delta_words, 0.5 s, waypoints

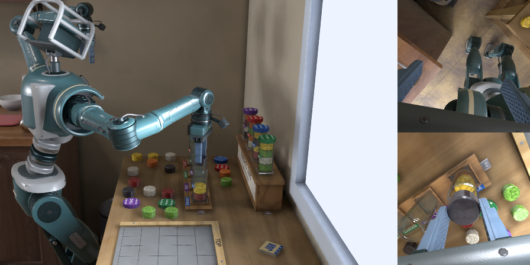R 18 580 1528, 0 100 1, -29 1 -96, 42. L -486 347 2110, 0 100 0, 52 0 -85, 110. Base. Camera 761, 1 31 95, 100 -2 0

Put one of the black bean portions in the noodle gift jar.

R down 16 away 2 tipaway 0 close 2 L right 0 B500500500
